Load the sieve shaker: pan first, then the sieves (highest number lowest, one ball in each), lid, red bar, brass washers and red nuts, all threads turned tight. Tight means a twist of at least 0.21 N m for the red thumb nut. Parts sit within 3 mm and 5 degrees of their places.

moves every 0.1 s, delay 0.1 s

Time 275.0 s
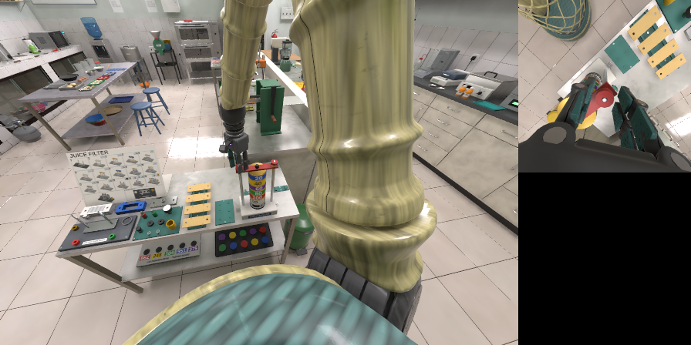C544 R478616388500600500426500567040e511459327 E459544

R499500500500446500500
R500500500500447500500
R500500500500447500500e542510523
R499500500500447501500
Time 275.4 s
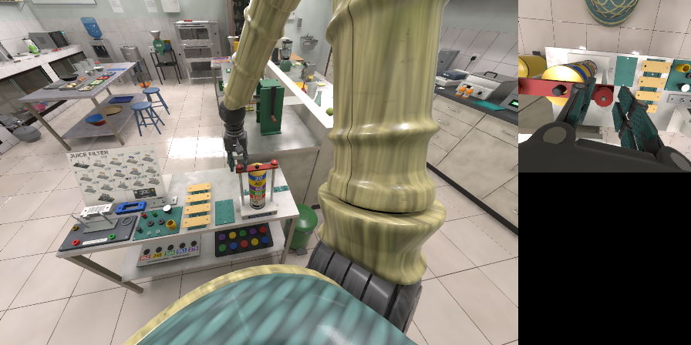C544 R478616388500600500400500494040e528461336 E459544

R500500500500447501500
R500500500500447500500
R499500499500447500500e541522525
R499500499499446500500
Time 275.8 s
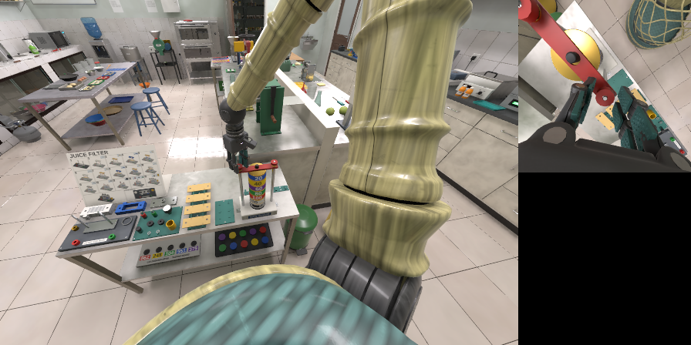C544 R478616388500600500435500424040e546468346 E459544

R500500500499447500500
R500500500500447500500e536527522
R499500499500447500500
R499500499500446500500
